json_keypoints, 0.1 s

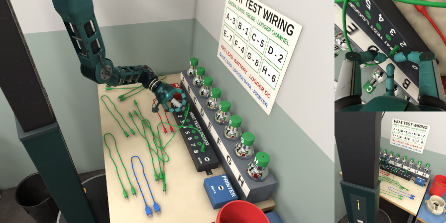R 445 -55 83, 61 -43 -67, 24 90 -36, 21, tips 0 -19 137, 16 9 137, -16 9 136. Base. Camera -55 -745 797, 39 65 -65, 86 -51 1
{"arm": {"points": [372.1, -3.5, 163.6, 440.3, -72.9, 90.4, 449.9, -36.2, 75.9], "thumb": [0.0, -18.5, 136.7], "index": [16.4, 9.5, 136.9], "middle": [-15.9, 9.2, 136.1]}, "base": [0.0, 0.0, 0.000]}

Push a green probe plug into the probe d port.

{"arm": {"points": [349.4, 17.4, 193.2, 415.3, -50.6, 116.8, 426.4, -14.0, 104.3], "thumb": [0.0, -18.9, 136.6], "index": [16.1, 9.6, 136.8], "middle": [-15.5, 9.4, 136.1]}}
